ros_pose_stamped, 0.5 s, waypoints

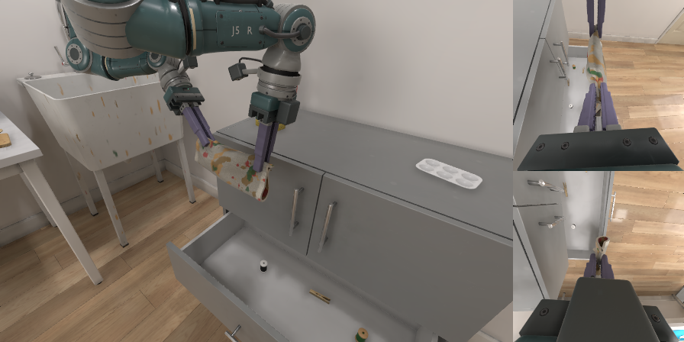R 15 -382 881, -8 12 -99, -100 0 8, 8. L 18 -223 882, -13 -75 -65, -98 0 20, 7. Camera -300 -614 1114, 67 51 -54, 62 -79 1
right_pose: {position: {x: 0.0151, y: -0.3820, z: 0.8812}, orientation: {x: -0.702, y: 0.708, z: 0.073, w: 0.014}}
right_gripper: {position: 0.0077}
left_pose: {position: {x: 0.0183, y: -0.2235, z: 0.8823}, orientation: {x: 0.669, y: -0.614, z: 0.224, w: 0.353}}
left_gripper: {position: 0.0073}

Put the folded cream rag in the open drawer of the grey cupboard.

right_pose: {position: {x: 0.0153, y: -0.3825, z: 0.7603}, orientation: {x: -0.703, y: 0.707, z: 0.073, w: 0.015}}
right_gripper: {position: 0.0043}
left_pose: {position: {x: 0.0179, y: -0.2232, z: 0.7612}, orientation: {x: 0.669, y: -0.615, z: 0.223, w: 0.354}}
left_gripper: {position: 0.0041}
